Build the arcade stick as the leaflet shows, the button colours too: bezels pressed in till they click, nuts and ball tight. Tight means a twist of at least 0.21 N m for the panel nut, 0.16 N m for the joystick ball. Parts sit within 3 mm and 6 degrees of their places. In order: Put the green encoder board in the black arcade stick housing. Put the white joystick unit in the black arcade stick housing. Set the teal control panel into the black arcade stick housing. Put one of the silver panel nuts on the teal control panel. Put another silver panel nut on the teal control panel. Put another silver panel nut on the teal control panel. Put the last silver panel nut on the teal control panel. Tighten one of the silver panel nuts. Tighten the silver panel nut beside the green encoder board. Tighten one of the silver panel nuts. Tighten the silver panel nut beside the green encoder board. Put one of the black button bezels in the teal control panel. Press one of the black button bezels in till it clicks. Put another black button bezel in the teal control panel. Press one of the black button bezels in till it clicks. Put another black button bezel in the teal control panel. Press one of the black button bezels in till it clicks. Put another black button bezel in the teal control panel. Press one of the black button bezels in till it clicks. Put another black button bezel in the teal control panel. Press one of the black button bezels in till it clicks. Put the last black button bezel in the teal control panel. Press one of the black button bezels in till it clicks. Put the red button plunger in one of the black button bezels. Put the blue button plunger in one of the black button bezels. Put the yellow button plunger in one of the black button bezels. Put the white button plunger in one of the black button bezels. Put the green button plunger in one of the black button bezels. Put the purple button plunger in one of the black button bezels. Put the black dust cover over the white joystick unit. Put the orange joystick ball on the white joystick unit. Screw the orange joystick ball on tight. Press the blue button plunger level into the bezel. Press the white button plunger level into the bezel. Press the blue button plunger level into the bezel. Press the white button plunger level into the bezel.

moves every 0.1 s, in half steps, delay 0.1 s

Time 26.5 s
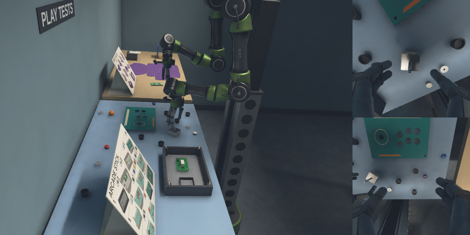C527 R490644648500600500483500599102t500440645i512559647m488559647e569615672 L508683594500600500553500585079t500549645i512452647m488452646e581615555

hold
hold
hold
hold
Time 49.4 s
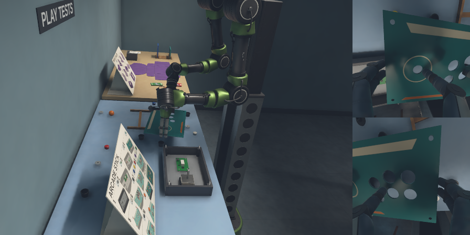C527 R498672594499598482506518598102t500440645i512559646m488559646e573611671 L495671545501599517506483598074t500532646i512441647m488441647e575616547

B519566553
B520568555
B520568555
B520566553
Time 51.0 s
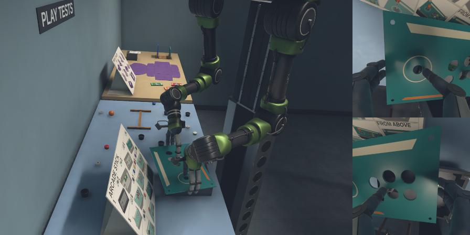C527 R506672502505598483471518594102t500440645i512559646m488559647e550611596 L521671455495599516471483594074t500532646i512441647m488441647e596616482

Lt500503500
Lt500510501
hold
Lt500510501
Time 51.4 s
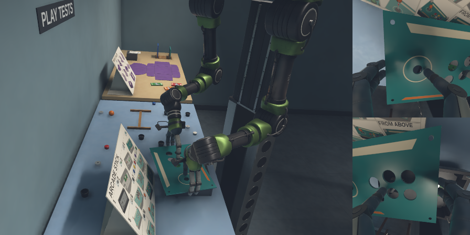C527 R507672501505599484471517594102t500440645i512559646m488559647e550611596 L521672454495598517471483594081t500539647i512441647m488441647e596616482

Lt500510500
Lt500510500
Lt500510499
Lt500510499
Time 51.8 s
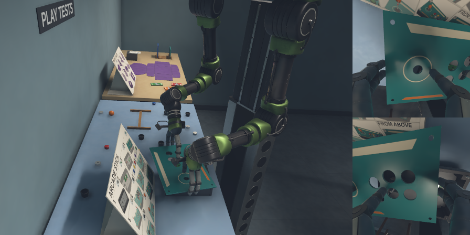C527 R507672501505598483471517594102t500440645i512559646m488559647e550611596 L521671454495599516471483594092t500550647i512441647m488441647e596616482

hold
hold
hold
hold
R505498509 L505498517
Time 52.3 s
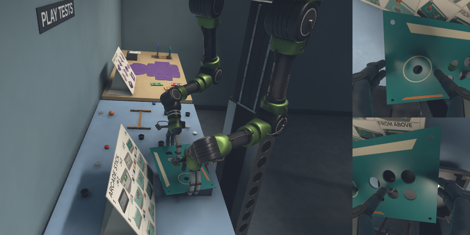C527 R507672501505598483471517594102t500440645i512559646m488559647e550611596 L521672454495599516471483594099t500557646i512441647m488441647e596616482

R511498524 L509498530
R521498545500504500500i500494502 L514498550500506500500
R531496563500510500500m500494501 L518500568500510500500
R542498585500514500500 L520500585500514500500
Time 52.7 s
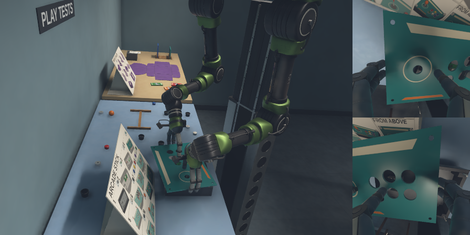C527 R509672507505599484473517595103t500440645i512559647m488559647e554608600 L522671460495599516473483595099t500557646i512441647m488441647e600615484

R550500598499518502500 L521502599502518501500
R551516602499518502500i500493501 L521516601502518501500
R549532595500520500500 L521532596502520501500
R539546570500520500500i500493500 L511546570502520501500
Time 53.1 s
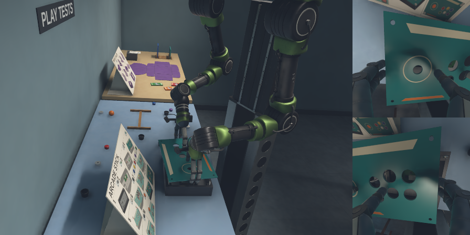C527 R516673521503598483481517597103t500440645i512560647m488559647e564600609 L525673473497599516481484597099t500557646i512441647m488441647e606614485

R529550541500518500500 L502552542503518500500
R515544517500514500500 L495546519503514500500
R505534504 L494536508
R501520498 L496522505
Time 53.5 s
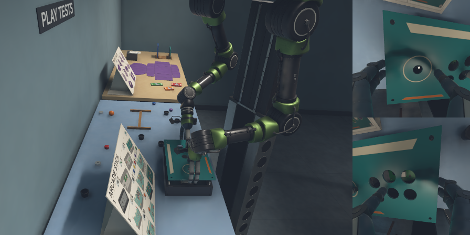C527 R521681529502599483490517598102t500440645i512559647m488559647e570594615 L525681480498599517490483598099t500557646i512441647m488441647e607614482

R500510497
hold
hold
hold
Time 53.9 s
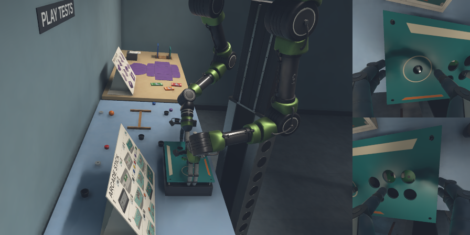C527 R521683529502599483491517598102t500440645i512559646m488559647e569595615 L525683480498599517491483598099t500557646i512441647m488441647e607614482

hold
Ri500493501
hold
hold
R497498495 L499502502
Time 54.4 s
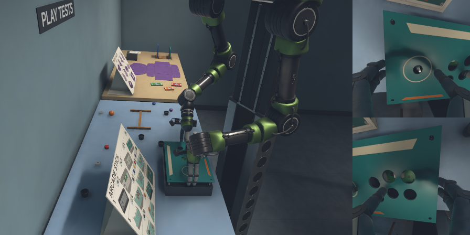C527 R521683529502599483491517598102t500440645i512559646m488559647e569595615 L525683480498599517491483598099t500557646i512441647m488441647e607614482

R492502494 L496504502
R492504494 L494506501
R494508495m500493501 L496508502
R497510495 L500510503
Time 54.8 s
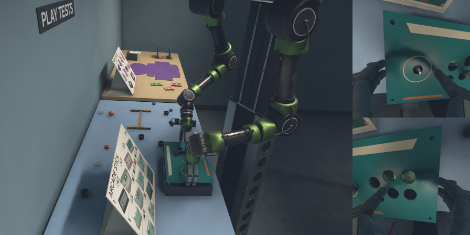C527 R520684529502599483491517598102t500440645i512559646m488559647e569595614 L524683480498599517491483598099t500557646i512441647m488441647e606615482

R498510496 L502512504
R498510496 L502512504
R500510497 L502512501
R498510499 L503512500
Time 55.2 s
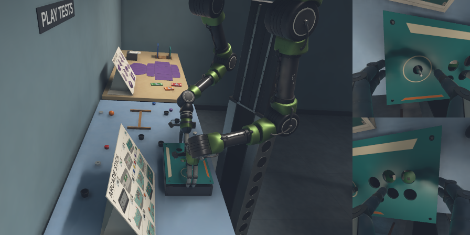C527 R520686529502599483491517598102t500440645i512559646m488559647e569596613 L524685480498599517491483598099t500557646i512441647m488441647e606615481

R499510502 L502512497
R498510503 L502512497
R498510503 L502512494
R499510504 L502510494
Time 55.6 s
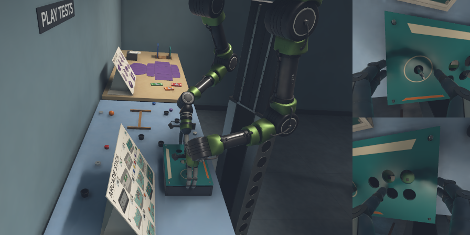C527 R520688529502599483491517598100t500440645i512557647m488557647e570596611 L524687479498598517491483598096t500557646i512443648m488443647e605615481

R498508506m500496500 L503508492t500503500
R498506509i500496501 L503504490
R498502512 L503504487
Ri500498500m500499500 L502502488
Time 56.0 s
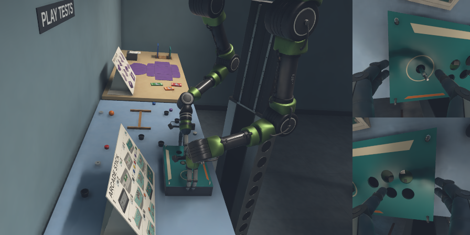C527 R520689531502598483491517598097t500440645i512554647m488554647e573596608 L525688478498598517491482598095t500559646i512447648m488447648e604615482

R501500506i500502500m500503500
Ri500505499m500505500
hold
hold
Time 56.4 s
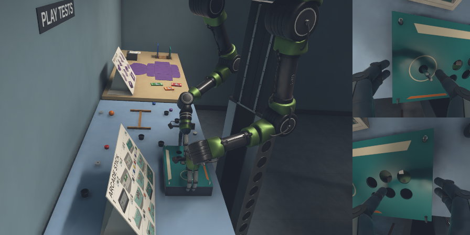C527 R520689531502598483491517598101t500440645i512557647m488558647e575596607 L525689477498598517491482598095t500559646i512447648m488448648e604615482

R500474500t500506500i500495500m500494500 L500474500t500496500i500501499m500502499
R497452498t500512500i500488500m500489500 L498450499500498500500t500490500i500507499m500508499
R477440481500506500500t500512500m500489500 L488438493494486498500t500490500i500507499m500508499
R451448466503514500500t500512500i500489500m500489500 L476442488488474496500t500490499i500509499m500510499
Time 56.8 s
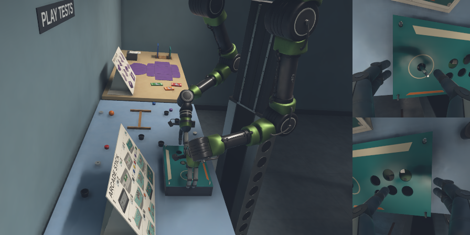C527 R519683531502598483491517598083t500449645i512549647m488550647e576594608 L524683476498599517489483598082t500552646i512452647m488454647e605615482

R421456452503522500500t500512500i500488500m500489500 L461444484484462495500t500490499i500510499m500511499
R396460451506528499500t500512500i500488500m500488500 L454444481481458495500t500489500i500511500m500512500
R379468460506532499500t500512500i500488500m500488500 L455450482481456495500t500488500i500512500m500506500
R370476473507534498500t500502500i500499500m500499500 L466462485481460495500t500489500i500505500m500505500
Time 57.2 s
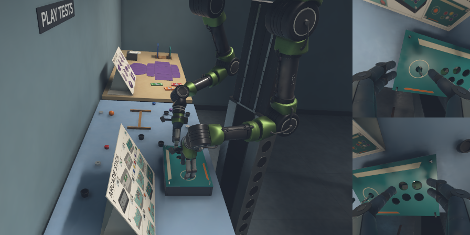C527 R504676524500599485505515599057t500463646i512536647m488537647e570601601 L518674473499600506468494594059t500540646i512463647m488465646e605615481

R368488489507534498500t500505499i500496499m500496499 L479476491487470497500t500495500i500505500m500504500
R368498502507534498500t500501500i500499500m500499500 Li500501500m500501500
R369510511507532498500t500505500i500496500m500496500 Lt500497500i500504500m500503500
R368518515508528499500t500502500 Li500502500m500501500
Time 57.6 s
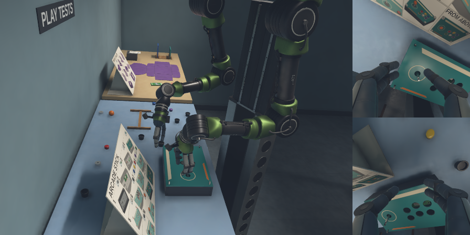C527 R482676523499599489524511596051t500466645i512533647m488534647e562609586 L515671472500600501455500590050t500534646i512467647m488468646e606615480

R368526512508526499500t500502500m500498500 Li500503500m500503500
R369532508508524499500t500505499i500495499m500495499 Lt500499500i500501500m500501500
R370536499506524499500t500501500i500499500m500499500
R371538492507522501500m500499500
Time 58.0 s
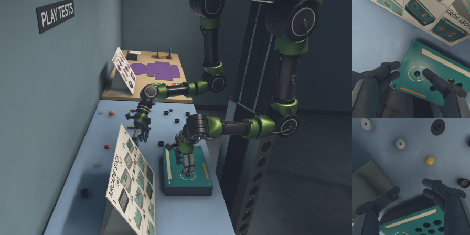C527 R461681524499600493538507592043t500470645i512530646m488531646e547615576 L515671472500600500455500590045t500532646i512470647m488469646e606615480

R374540481507520501500
R378540474507518501500t500498500
R381540464506518499500
R383540458506516499500
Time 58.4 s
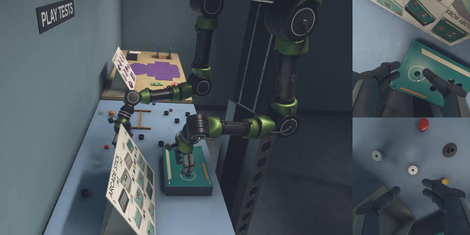C527 R440688520500600497548503588046t500468645i512530647m488531646e528617568 L515671472500600500455499590045t500532646i512470647m488469646e606615480

R389538450506514499500
R399534447504512501500
R419526451504510501500
R440518463
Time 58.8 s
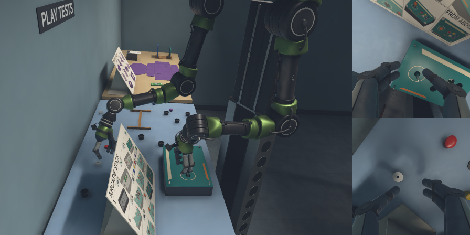C527 R423694512500600500554500584046t500468645i512530647m488531646e509614560 L515671472500600500456500590045t500532646i512470647m488469646e606615480

R466510478502504501500
hold
hold
hold
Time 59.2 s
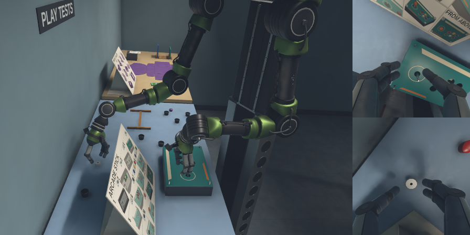C527 R418695509500600500556500583046t500468645i512530647m488531646e503612557 L515671472500600500456499590045t500532646i512470647m488469646e606615480

hold
hold
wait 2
R501514498t500504500i500495500m500495500
R502528497
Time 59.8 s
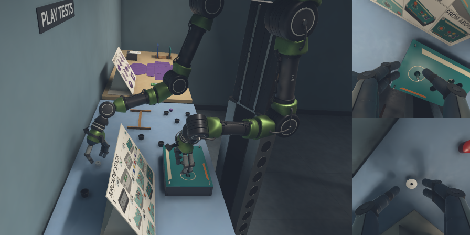C527 R418695509500600500555500583046t500468645i512530647m488531646e503612557 L515671472500600501456499590045t500532646i512470647m488469646e606615480

R502538497t500504500i500495500m500495500
R501534498t500504500i500495500m500495500
R502524501t500504500i500495500m500495500
Rt500504500i500495500m500495500
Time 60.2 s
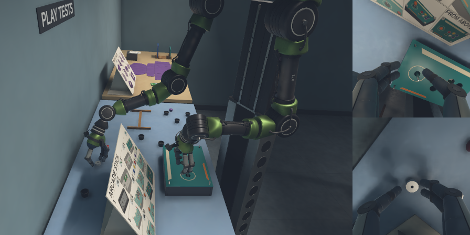C527 R418701509500600500555500583035t500473645i512524647m488525646e501611556 L515671472500600500456499590045t500532646i512470647m488469646e606615480

Rt500504500i500495500m500495500
Rt500504500i500495500m500495500
Rt500504500i500495500m500495500
Rt500504500i500495500m500495500
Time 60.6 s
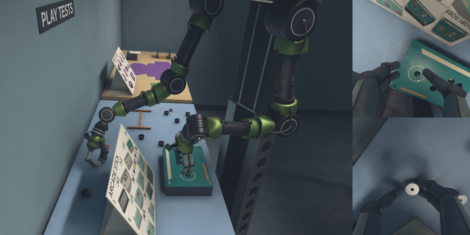C527 R418702509500600500555500583026t500477645i512520647m488520646e500611556 L515671472500600500456499590045t500532646i512470647m488469646e606615480

Rt500504500i500495500m500495500
Rt500499500i500499500m500499500
R503490500t500503499i500497499m500497499
R503476500t500508497i500494497m500494497
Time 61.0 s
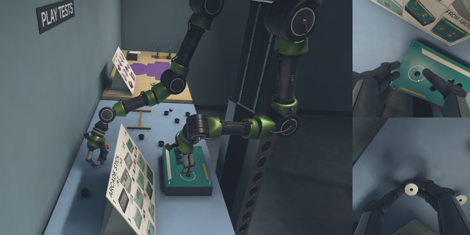C527 R418702509500600500555500583022t500478645i512517647m488517647e501611556 L515671472500600501456499590045t500532646i512470647m488469646e606615480

R516464505t500512496i500492497m500493497
R543462514
R577466525m500493498
R603466534500498500500i500492497
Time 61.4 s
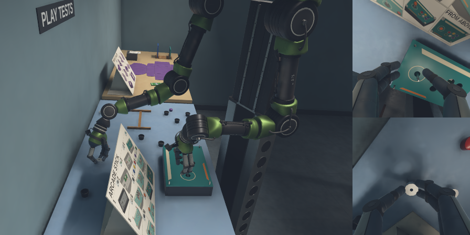C527 R423697511500600500555500583019t500480645i512516646m488516646e508614559 L515671472500600501456499590045t500532646i512470647m488469646e606615480

R618464538
R624464540t500509497
R624464540
R624464540
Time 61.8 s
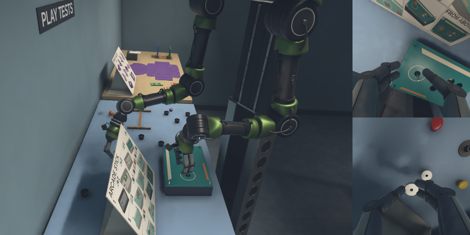C527 R443691517499600500555500584019t500480645i512516646m488516646e529617568 L515671472500600501456499590045t500532646i512470647m488469646e606615480

R623464539
R624464540
R624464540
R624464540498498499500
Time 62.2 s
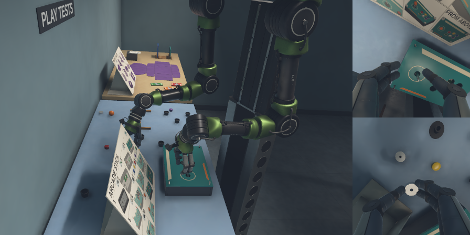C527 R462685523499600500555500584019t500480645i512516646m488516646e547615579 L515671472500600501456499590045t500532646i512470647m488469646e606615480

R623464542
R624464540
R620466539
R612468536
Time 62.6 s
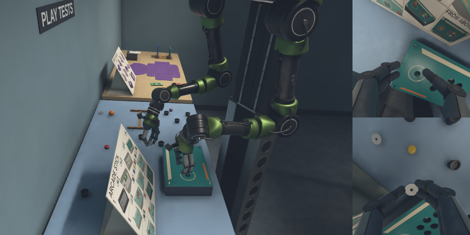C527 R480680529500600500554501584019t500480645i512516646m488516646e560610587 L515671472500600501456499590045t500532646i512470647m488469646e606615480

R595472532501498498500
R574478526
R555484518
R537490511
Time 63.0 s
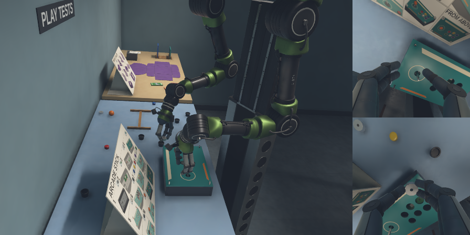C527 R495676534500600500553500585019t500480645i512516646m488516646e570602600 L515671472500600500456499590045t500532646i512470647m488469646e606615480

R525494507
hold
hold
hold
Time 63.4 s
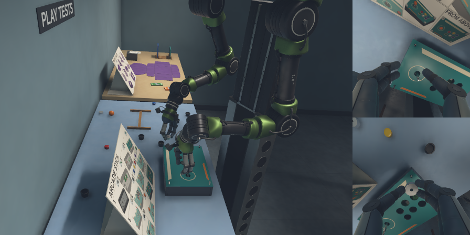C527 R499674535500600500553500585019t500480645i512516646m488516646e571599606 L515671472500600500456499590045t500532646i512470647m488469646e606615480

hold
hold
hold
R498500499
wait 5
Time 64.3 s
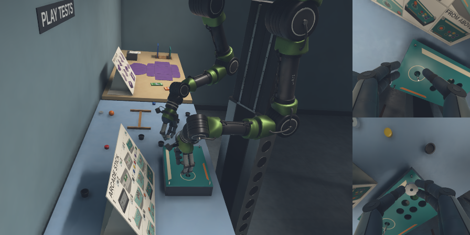C527 R499675535500600500553500585019t500480645i512516646m488516646e571599606 L515671472500600500456499590045t500532646i512470647m488469646e606615480

hold
R495518506
R490538510
R490548510
R494544508
R498534503
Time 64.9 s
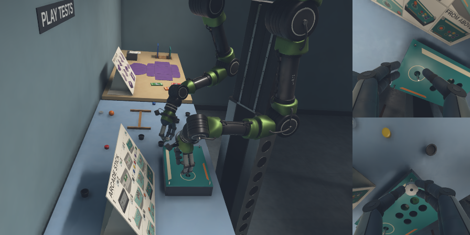C527 R497680536500600500553500585019t500480645i512516646m488516646e572600602 L515671472500600500456499590045t500532646i512470647m488469646e606615480

R499524502
R500516500
R502512501
hold
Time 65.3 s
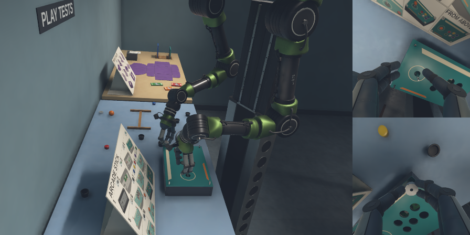C527 R497684536500600500553500585019t500480645i512516646m488516646e571601601 L515671472500600500456499590045t500532646i512470647m488469646e606615480

hold
hold
hold
R500506500t500505499i500496499m500496499
R500512500t500501500i500499500m500499500
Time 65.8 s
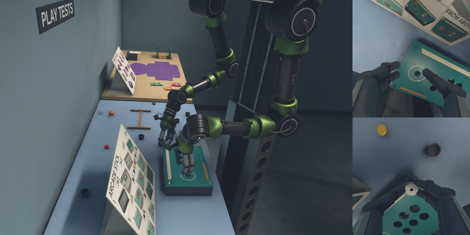C527 R497685537500600500553500585019t500480645i512516646m488516646e571601601 L515671472500600500456499590045t500532646i512470647m488469646e606615480

R500512500t500498500i500502500m500502500
Rt500497500i500503500m500503500
Rt500496500i500504500m500504500
Ri500504500m500504500
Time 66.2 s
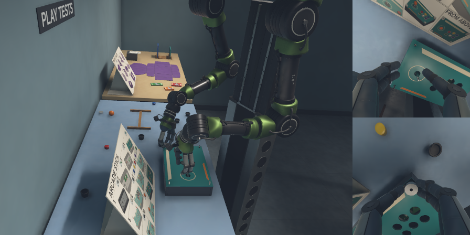C527 R497687537500600500553500585025t500477645i512519647m488519647e571601600 L515671472500600500456499590045t500532646i512470647m488469646e606615480

Ri500505500m500505500
Ri500504500
R500490500t500494500i500509500m500509500
R500472500t500488500i500514500m500513500
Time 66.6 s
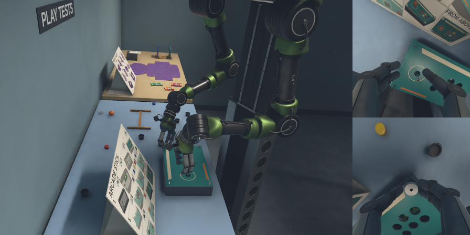C527 R497686537500600500553500585033t500474645i512524647m488524647e571601600 L515671472500600500456499590045t500532646i512470647m488469646e606615480

R501452498m500512500
R503438500t500492500
R503438500
R502446501
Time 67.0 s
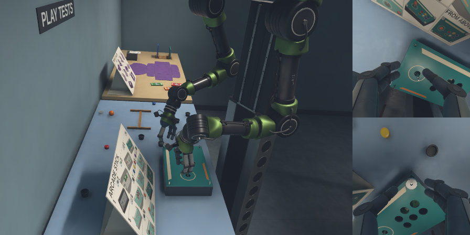C527 R497678536500600500553500585056t500463645i512536647m488536647e573599602 L515671472500600500456499590045t500532646i512470647m488469646e606615480

R502462501
R500478500
hold
hold
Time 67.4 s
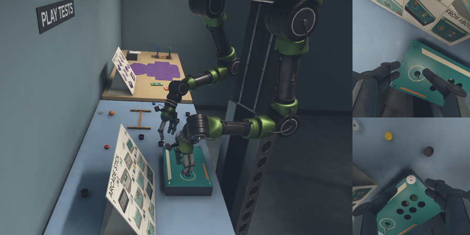C527 R497673537500600500553500585057t500463645i512536647m488536647e574599602 L515671472500600500456499590045t500532646i512470647m488469646e606615480

hold
hold
B499497500
B496490500
B493478501
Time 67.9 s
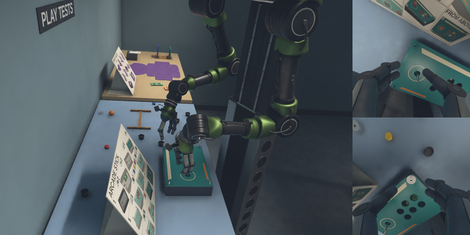C527 R497673537500600500553500585057t500463645i512536647m488536647e573599604 L515671473500600501456499590045t500532646i512470647m488469646e605615482

B489466502
B485455502
B481447502
B479440502
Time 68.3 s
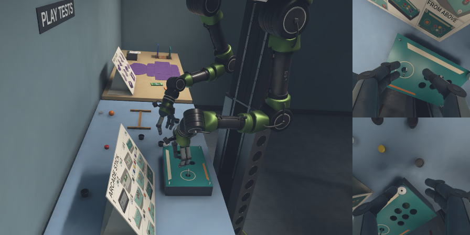C527 R494673551500600500553500585057t500463645i512536647m488536647e571599615 L512671487500600501455499589045t500532646i512470647m488469646e603615493

B478436502
B478435502
B478436502
B479439502
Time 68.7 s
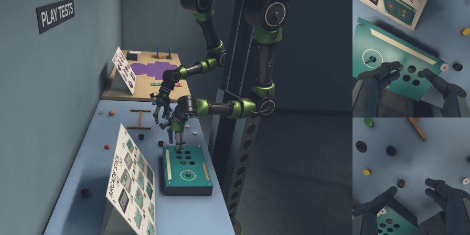C527 R488673579500600500552500585057t500463645i512536647m488536647e564599642 L506671514500600500455500589045t500532646i512470647m488469646e597615519

B481444502
B484451502
B487461502
B491472501
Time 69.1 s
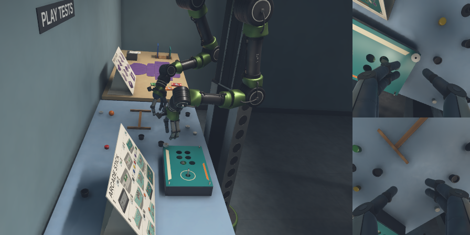C527 R482673601500600500552500585057t500463645i512536647m488536647e558599665 L501671537500600500454500589045t500532646i512470647m488469646e592615544

B495484500
hold
hold
hold
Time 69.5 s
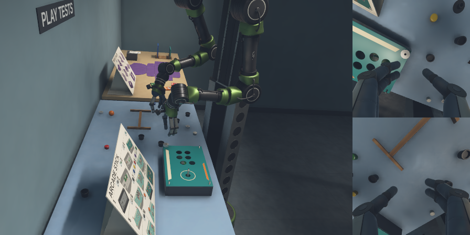C527 R481673606500600500552500586057t500463645i512536647m488536647e556599674 L500671542500600500454500589045t500532646i512470647m488469646e590615552

hold
hold
hold
R478496495500502500500 L478508498500484500500
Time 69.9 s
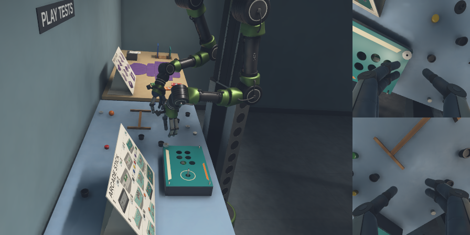C527 R481673606500600500552500585057t500463645i512536647m488536647e556599673 L500671542500600500454499589045t500532646i512470647m488469646e590615551

R454492484500506500500 L455518489500470500500
R417488475500508500500 L422532476500458500500
R390488474500510500500 L397542469500454500500
R371488482500508500500 L382548465500452500500
